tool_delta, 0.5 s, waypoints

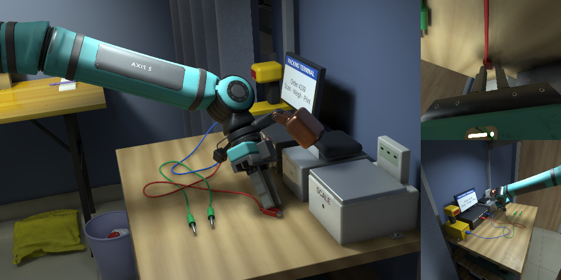R 77 495 904, 29 80 -53, 52 33 79, 20. Camera 1338, -3 37 93, 100 9 0

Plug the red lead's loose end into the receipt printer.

R502487506496503512500
